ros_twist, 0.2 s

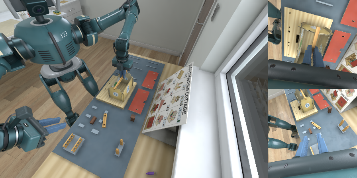R 537 -149 250, -18 69 -70, 97 26 1, 26. L 393 247 155, 1 -1 -100, 88 47 0, 7. Base. Camera 844 -77 679, -47 45 -76, 65 76 5

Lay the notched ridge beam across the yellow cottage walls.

right_twist: {linear: {x: 0.000, y: 0.000, z: 0.000}, angular: {x: 0.00, y: 0.00, z: 0.00}}
right_gripper: {position: 0.026}
left_twist: {linear: {x: 0.001, y: -0.002, z: 0.008}, angular: {x: 0.00, y: 0.00, z: 0.00}}
left_gripper: {position: 0.000}
cmd_vel: {linear: {x: 0.000, y: 0.000}, angular: {z: 0.00}}
